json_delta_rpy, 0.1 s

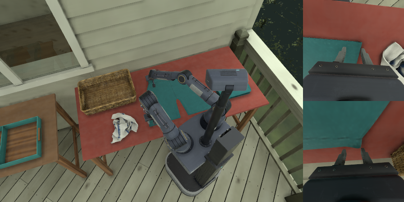R 755 -63 851, 47 -17 -87, 33 94 0, 46. L 382 193 853, 0 0 -100, 33 94 0, 46. Base. Camera -291 550 2403, 46 -26 -85, -58 -81 -7

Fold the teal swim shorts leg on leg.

{"right": {"position": {"x": 0.5, "y": -0.8, "z": -4.3}}, "left": {"position": {"x": 0.3, "y": -0.9, "z": -5.2}, "rotation": {"roll": 0.1, "pitch": -0.2, "yaw": -0.3}}}
